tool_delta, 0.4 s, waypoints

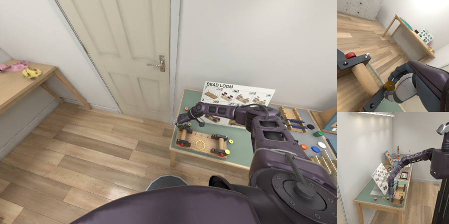R 87 661 348, 0 100 0, -100 0 -2, 23, tips 12 21 105, 20 56 106, 5 57 105, -8 34 56, -18 33 50. Base. Head -8 55. Camera 747, 0 82 57, 100 0 0

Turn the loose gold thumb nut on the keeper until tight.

R500500501500500543481t503522493i498489496m500491497r500500498l501500498 B500500500 E499500
